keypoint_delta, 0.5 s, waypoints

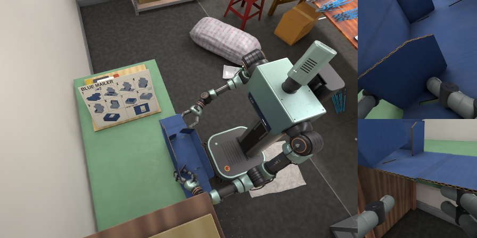R 75 1300 582, -60 15 -78, -80 -5 60, 57, tips 0 -37 145, 12 36 147, -12 37 147. L 40 1255 244, -50 44 75, 83 49 27, 45, tips 0 20 141, 12 -48 146, -12 -37 146. Base. Camera 2038, 2 90 43, 100 -2 0

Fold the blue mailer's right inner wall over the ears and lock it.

R479449507518530504535453460t500500501i500500500m500500500 L504513501512510501488495495t500518504i500504500m500501500 B500500500
